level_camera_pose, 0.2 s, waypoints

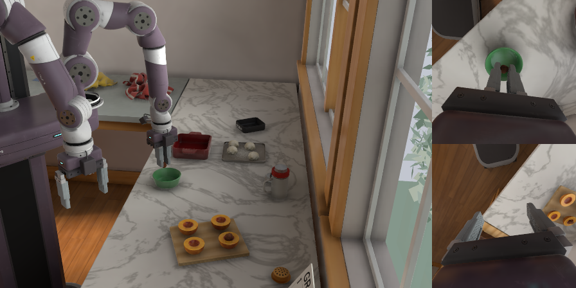R -321 635 1000, 0 100 0, 72 0 69, 94. L -171 767 1425, 1 100 1, 78 -1 63, 18. Base. Camera 854, 1 44 90, 100 -1 0
R420659500500600500572500569094 L457692606501600501578499563018 B500500500

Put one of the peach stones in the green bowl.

L458696606501600501578499563014
